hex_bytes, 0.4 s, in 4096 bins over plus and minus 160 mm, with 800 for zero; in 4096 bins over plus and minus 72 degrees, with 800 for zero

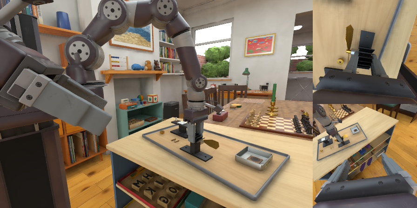R -92 49 221, 73 62 30, 36 3 -93, 94. L 151 250 571, 0 100 0, -79 0 -61, 38. Base. Camera 326, -1 18 98, 100 3 0

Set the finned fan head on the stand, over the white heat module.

8008008008008008000007F17F4723800800800B3D800800800
